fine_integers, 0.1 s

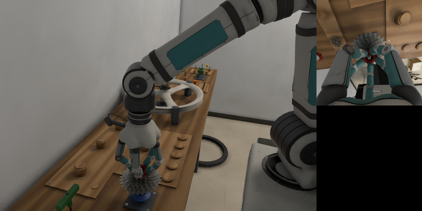R 438 164 122, 0 1 -100, -84 -55 0, 29, tips 0 -21 143, 20 -13 144, 16 17 144, -11 21 144, -23 -3 144. Camera 200 604 553, 35 -83 -44, -91 -40 2
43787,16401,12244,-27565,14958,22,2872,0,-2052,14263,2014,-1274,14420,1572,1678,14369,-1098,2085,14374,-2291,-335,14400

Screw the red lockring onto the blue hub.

43772,16396,11989,-27568,14972,21,1348,0,-1852,14162,1013,-575,13920,772,1078,13969,-798,1086,13974,-1191,-335,13900
